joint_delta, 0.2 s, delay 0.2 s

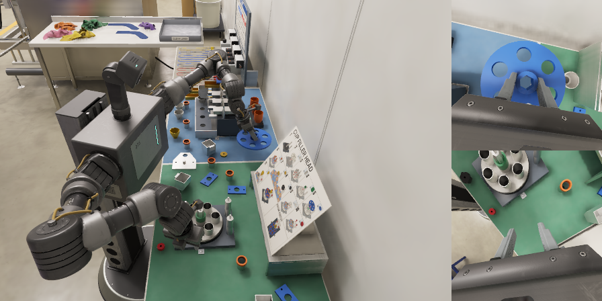R joints 136 55 -124 129 -63 27 -102, 410 -296 1018, 1 26 -97, 100 -4 0, 46. L joints 120 65 -120 130 -75 -22 -10, 486 437 944, 48 15 -87, 31 -95 0, 41. Torso joints 672. Base. Camera 648 -809 1869, -19 75 -64, 96 27 3

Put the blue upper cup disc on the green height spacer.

R499500500500501499501500 L572379519578517582561490 B500500500
